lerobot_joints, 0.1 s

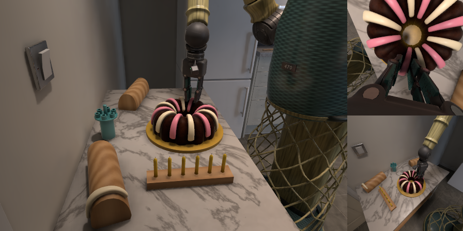R joints 148 16 18 134 -55 -29 21, 526 -162 116, 1 -1 -100, 62 -79 1, 25. Torso joints 662. Base. Camera 1012 528 462, -44 -77 -46, -87 49 2
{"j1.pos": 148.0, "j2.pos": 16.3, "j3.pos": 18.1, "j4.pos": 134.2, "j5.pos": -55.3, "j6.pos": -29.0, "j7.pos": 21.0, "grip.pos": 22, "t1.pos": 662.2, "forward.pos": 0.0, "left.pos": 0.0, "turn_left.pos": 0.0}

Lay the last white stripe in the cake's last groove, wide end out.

{"j1.pos": 148.0, "j2.pos": 16.3, "j3.pos": 18.0, "j4.pos": 134.2, "j5.pos": -55.3, "j6.pos": -29.0, "j7.pos": 21.0, "grip.pos": 29, "t1.pos": 662.2, "forward.pos": 0.0, "left.pos": 0.0, "turn_left.pos": 0.0}
